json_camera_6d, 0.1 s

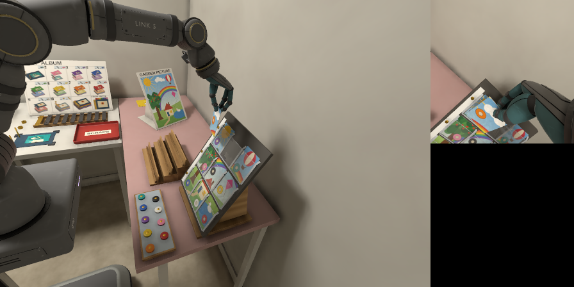R 9 -108 616, -15 85 50, 94 -4 34, 0, tips 13 34 104, 17 43 105, 3 43 105. Base. Camera 611, 11 -82 -56
{"arm": {"position": [0.009, -0.108, 0.616], "rotation": [-0.308, -0.521, 0.796, 0.940, -0.038, 0.339], "gripper": 0.000, "thumb": [0.013, 0.034, 0.104], "index": [0.017, 0.043, 0.105], "middle": [0.003, 0.043, 0.105]}, "base": [0.000, 0.000, 0.000]}

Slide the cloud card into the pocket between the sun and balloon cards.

{"arm": {"position": [0.056, -0.103, 0.575], "rotation": [-0.291, -0.519, 0.804, 0.948, -0.044, 0.315], "gripper": 0.000, "thumb": [0.014, 0.044, 0.100], "index": [0.017, 0.036, 0.102], "middle": [0.003, 0.040, 0.103]}, "base": [0.000, 0.000, 0.000]}
